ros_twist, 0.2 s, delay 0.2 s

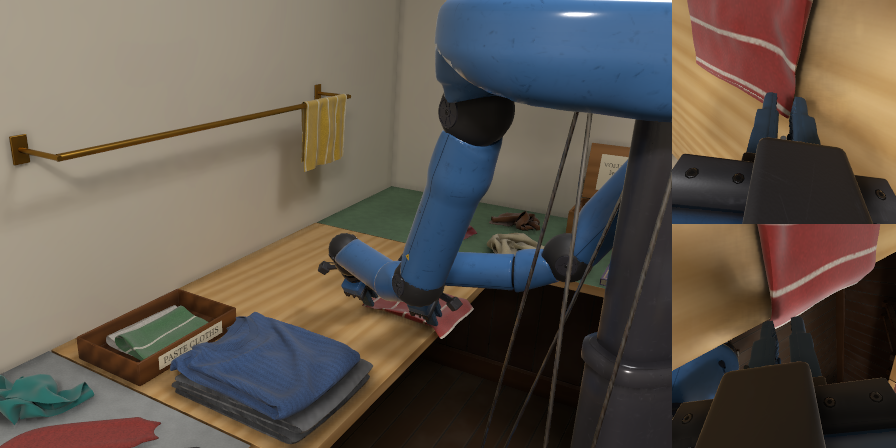R 468 77 43, 40 -44 -80, 54 -60 59, 15. L 604 197 43, 40 -44 -80, -54 59 -60, 15. Base. Camera -811 684 769, 91 -25 -33, -26 -97 2

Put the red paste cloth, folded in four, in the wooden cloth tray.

right_twist: {linear: {x: 0.025, y: -0.080, z: 0.082}, angular: {x: 0.05, y: 0.06, z: 0.71}}
right_gripper: {position: 0.015}
left_twist: {linear: {x: -0.077, y: 0.003, z: 0.079}, angular: {x: 0.05, y: 0.06, z: 0.71}}
left_gripper: {position: 0.015}
cmd_vel: {linear: {x: 0.000, y: 0.000}, angular: {z: 0.00}}
